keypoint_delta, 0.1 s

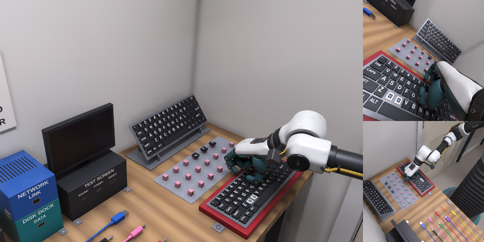R 183 538 671, -7 100 6, -76 -9 64, 12, tips 18 28 106, 17 67 108, 6 44 74, -9 40 66, -21 39 59. Base. Camera 1360, 3 49 87, 100 -5 0

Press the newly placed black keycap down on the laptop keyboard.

R500502500504500496497499502t500499501i500500500m500500499r500500500l500500500 B500500500
